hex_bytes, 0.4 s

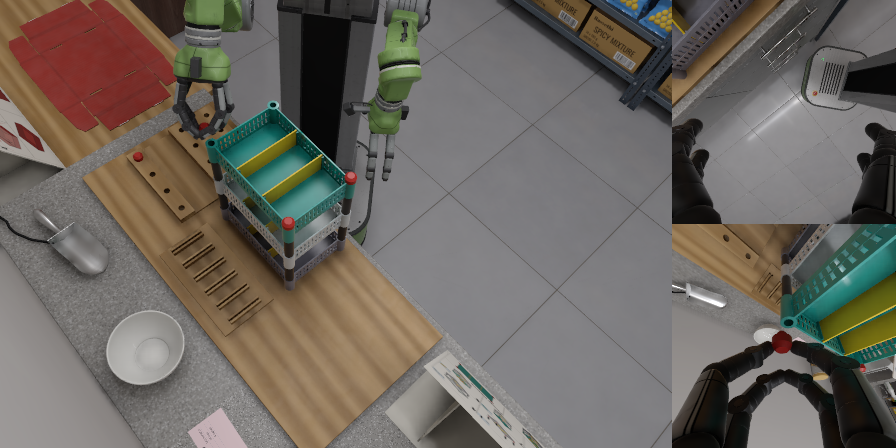R -189 831 638, -6 82 -57, 99 0 -11, 16, tips 18 -18 146, 18 14 146, -18 5 145, -18 -5 146. L 157 1052 783, -7 100 0, -3 0 100, 126, tips 18 91 135, 18 -91 135, -18 -92 135, -18 91 135. Base. Camera 1184, 6 88 48, 100 -6 0

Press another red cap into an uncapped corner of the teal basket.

8538458A777E80F74BFEB8007F280F80081881980081981B8007E680F8007FF800800800800000800800800800800800800800800800800800800800800
